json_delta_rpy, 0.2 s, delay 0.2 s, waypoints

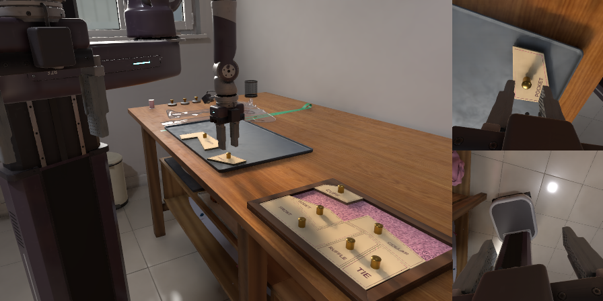R 302 -173 277, 0 0 -100, 0 -100 0, 94. L 77 417 59, 1 0 -100, -29 -96 0, 36. Base. Camera 671 -324 380, -59 73 -34, 78 62 -3

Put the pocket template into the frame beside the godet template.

{"right": {"position": {"x": 1.3, "y": 0.2, "z": -0.4}}, "left": {"position": {"x": -3.1, "y": 1.4, "z": -5.4}, "rotation": {"roll": 0.2, "pitch": 0.6, "yaw": -0.1}}, "base": {"forward": 0.5, "left": -0.4, "turn_left": 0.1}}
